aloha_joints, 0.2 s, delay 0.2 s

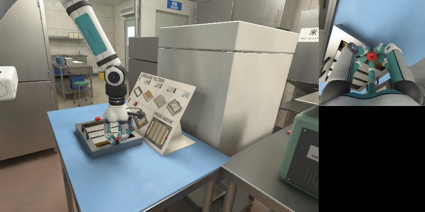R joints 33 40 112 0 28 165, 464 -260 53, 0 0 -100, -95 31 0, 24, tips 0 -21 146, 19 -7 145, 12 16 146, -12 15 145, -19 -6 146. Torso joints 782. Base. Camera 221 -859 408, 56 77 -32, 82 -58 4
[0.574, 0.698, 1.960, 0.008, 0.482, 2.873, 0.15, 0.000, -0.021, 0.146, 0.019, -0.007, 0.145, 0.012, 0.016, 0.146, -0.012, 0.015, 0.145, -0.019, -0.006, 0.146, 0.782, 0.000, 0.000, 0.000]

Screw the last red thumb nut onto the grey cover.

[0.577, 0.701, 1.961, 0.020, 0.478, 2.101, 0.19, 0.000, -0.024, 0.146, 0.022, -0.007, 0.145, 0.014, 0.019, 0.146, -0.013, 0.018, 0.145, -0.021, -0.007, 0.146, 0.782, 0.000, 0.000, 0.000]
